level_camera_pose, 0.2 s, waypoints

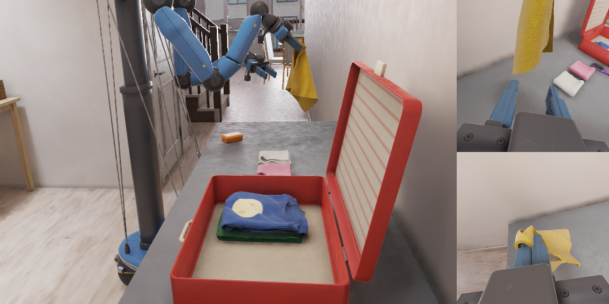R 282 149 1745, 72 66 22, -1 33 -94, 5. L 178 285 1906, 51 37 -77, -83 0 -55, 44. Base. Camera 574, -1 32 95, 100 4 0
R570537686572566522499533406005 L545571726551537423417500445044 B500500500

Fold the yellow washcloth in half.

R570537686571565527492545411000 L545571727 B500501500
